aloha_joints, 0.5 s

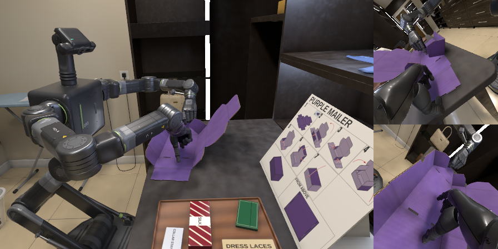R joints 92 40 -82 94 104 -62 -43, 510 -81 15, 15 -1 -99, -1 100 -1, 70, tips 15 -12 123, 15 102 125, 6 43 75, -10 40 66, -21 39 60. L joints 85 58 -78 86 128 -71 -69, 491 230 4, 1 -20 -98, -1 98 -20, 29, tips 16 -16 107, 16 -76 107, 6 -44 75, -10 -41 66, -21 -39 60. Torso joints 228. Base. Camera 665 -903 484, -14 91 -39, 99 13 -4
[1.483, 1.016, -1.367, 1.505, 2.242, -1.235, -1.210, 0.30, 0.016, -0.016, 0.107, 0.016, -0.076, 0.107, 0.006, -0.044, 0.075, -0.010, -0.041, 0.066, -0.021, -0.039, 0.060, 1.597, 0.692, -1.425, 1.640, 1.817, -1.088, -0.745, 0.73, 0.015, -0.012, 0.123, 0.015, 0.102, 0.125, 0.006, 0.043, 0.075, -0.010, 0.040, 0.066, -0.021, 0.039, 0.060, 0.228, 0.000, 0.000, 0.000]

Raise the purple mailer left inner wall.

[1.434, 1.029, -1.297, 1.473, 2.376, -1.244, -1.283, 0.28, 0.015, -0.018, 0.106, 0.016, -0.077, 0.107, 0.006, -0.044, 0.074, -0.010, -0.040, 0.067, -0.021, -0.039, 0.060, 1.601, 0.679, -1.450, 1.636, 1.788, -1.104, -0.730, 0.58, 0.015, -0.013, 0.123, 0.017, 0.091, 0.127, 0.006, 0.043, 0.075, -0.010, 0.040, 0.066, -0.021, 0.039, 0.060, 0.227, 0.000, 0.000, 0.000]
